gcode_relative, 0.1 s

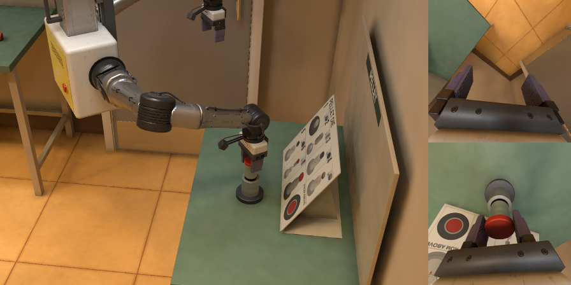R 350 -616 992, 0 0 -100, 0 100 0, 48. L 486 -71 1184, 0 0 -100, 0 100 0, 94. Camera -431 -1849 2168, 37 71 -60, 89 -46 1

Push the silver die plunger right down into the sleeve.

T1 G91 G1 X0.0 Y0.3 Z-3.0 A0.0 B0.0 C-1.0 S37.8
